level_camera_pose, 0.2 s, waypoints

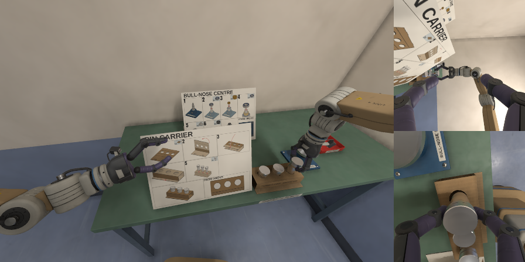R 422 510 366, 0 100 0, -5 0 -100, 31, tips 0 -23 145, 0 24 146. L -95 322 277, 85 0 53, 0 -100 0, 64, tips 0 40 146, 0 -40 147. Base. Head 3 41. Camera 611, 0 66 75, 100 0 0
R606627342500600500495500400031t500500500i500500500 L476581319585500553500400500064t500500500i500500500 B500500500 E500500

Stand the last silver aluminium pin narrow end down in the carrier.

R606636342500600499495499400016t500526488i500460480 L476581319585502553502400500064
